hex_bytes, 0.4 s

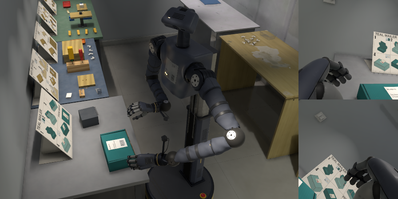R -114 1150 1409, -83 54 -14, -47 -82 -33, 40, tips 15 20 124, 21 74 126, 4 74 126, -13 75 122, -28 77 109. L -83 1152 1075, -51 60 62, 85 27 45, 50, tips 14 -14 124, 21 -79 125, 4 -79 125, -12 -79 122, -28 -81 109. Base. Camera 1327, 0 59 81, 100 1 0

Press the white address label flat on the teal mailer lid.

done
